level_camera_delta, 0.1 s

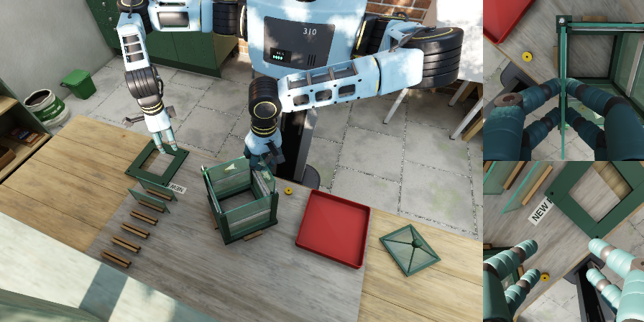R -266 614 542, 0 100 -1, -35 0 94, 51, tips 18 -34 131, 19 34 131, -19 34 131, -19 -34 131. L 29 572 415, 0 100 0, -93 0 -38, 0, tips 19 6 130, 19 -7 130, -19 -6 131, -19 6 131. Camera 810, -4 80 59, 100 5 0

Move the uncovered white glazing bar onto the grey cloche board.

R574464465500543499501t500500500i500501500m500501500r500499500 L503442499500499500500t500477486i500533475m500536473r500464473
